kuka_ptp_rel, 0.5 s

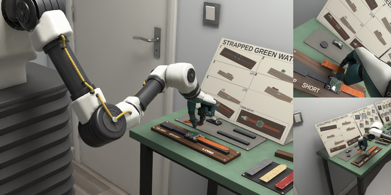R joints 0 35 109 24 -68 19, 455 -395 59, 3 -1 -100, 99 -13 3, 6, tips 15 32 124, 16 62 126, 7 44 68, -10 41 60, -21 40 55. Torso joints 415. Base. Camera -595 -1066 631, 71 61 -37, 66 -75 2

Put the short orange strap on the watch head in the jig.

PTP_REL {A1 -5.90, A2 -2.35, A3 4.68, A4 -4.19, A5 0.88, A6 2.33}
GRIP(0.0)
